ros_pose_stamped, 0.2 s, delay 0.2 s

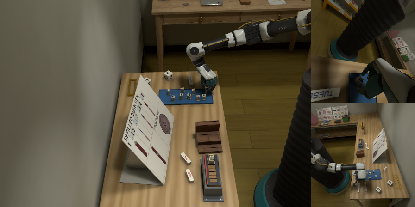R 250 -584 36, 17 5 -98, -27 96 0, 17, tips 15 24 124, 16 69 125, 6 43 74, -10 40 66, -22 39 59. Base. Camera 1350 467 1237, -44 -62 -65, -79 62 -5
pose: {position: {x: 0.2501, y: -0.5839, z: 0.0358}, orientation: {x: -0.137, y: 0.987, z: 0.012, w: 0.087}}
gripper: {position: 0.0169}
thumb: {thumb_x: 0.0150, thumb_y: 0.0244, thumb_z: 0.1242}
index: {index_x: 0.0155, index_y: 0.0693, index_z: 0.1252}
middle: {middle_x: 0.0062, middle_y: 0.0433, middle_z: 0.0740}
ring: {ring_x: -0.0102, ring_y: 0.0399, ring_z: 0.0659}
little: {little_x: -0.0216, little_y: 0.0387, little_z: 0.0593}
base: {forward: 0.0000, left: 0.0000, turn_left: 0.000}

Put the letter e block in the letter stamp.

pose: {position: {x: 0.2502, y: -0.5845, z: 0.0317}, orientation: {x: -0.137, y: 0.987, z: 0.011, w: 0.087}}
gripper: {position: 0.0062}
thumb: {thumb_x: 0.0151, thumb_y: 0.0317, thumb_z: 0.1243}
index: {index_x: 0.0159, index_y: 0.0618, index_z: 0.1253}
middle: {middle_x: 0.0062, middle_y: 0.0435, middle_z: 0.0741}
ring: {ring_x: -0.0103, ring_y: 0.0399, ring_z: 0.0659}
little: {little_x: -0.0213, little_y: 0.0386, little_z: 0.0592}
base: {forward: 0.0001, left: 0.0001, turn_left: 0.000}
